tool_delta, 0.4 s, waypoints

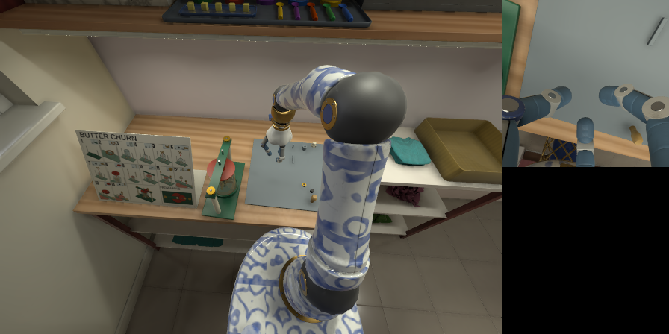R 100 581 479, 0 100 -1, 96 0 -26, 31, tips 0 -24 146, 21 12 147, -20 12 147. Base. Camera 737, 0 81 58, 100 0 0

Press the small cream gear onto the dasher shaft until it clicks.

R611580541500501539501t500500500i500500500m500500500
